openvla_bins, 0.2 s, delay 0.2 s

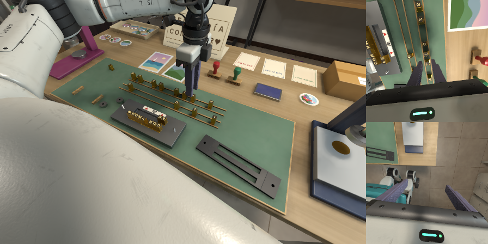R 390 165 47, 0 60 80, 82 46 -35, 128. L 31 -115 524, 0 60 80, 47 -70 53, 30. Base. Head 35 53. Camera 1176, 0 -60 -80

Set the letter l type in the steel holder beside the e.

128 128 128 128 128 128 255 128 135 138 128 128 128 60 128 128 128 128 128
